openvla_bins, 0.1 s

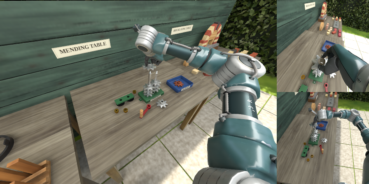R 66 -172 596, -23 40 89, 85 -36 38, 13, tips 15 27 124, 15 66 125, 6 45 63, -11 42 56, -22 42 51. Base. Head -23 42. Camera 576, 0 -74 -68

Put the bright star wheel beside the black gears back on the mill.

129 130 133 128 128 128 0 128 128 128 128 128 128 128 128 128 128 128 128 128 128 128 128 128 128 128 128
